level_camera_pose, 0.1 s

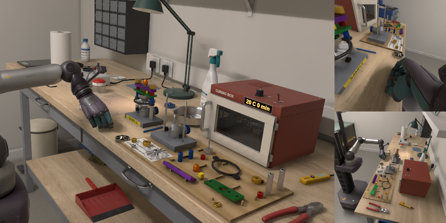R -175 454 1175, 36 91 22, 52 0 -85, 2, tips 18 35 105, 18 60 106, 6 43 71, -10 40 63, -21 39 57. Base. Camera 456, 2 31 95, 100 -7 0
R456614544536591522552500415002t500500500i500500500m500500500r500500500l500500500 B500500500

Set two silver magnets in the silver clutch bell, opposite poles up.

R456615544536591522552500415005t500497502i500502501m500500503r500500502l500500502
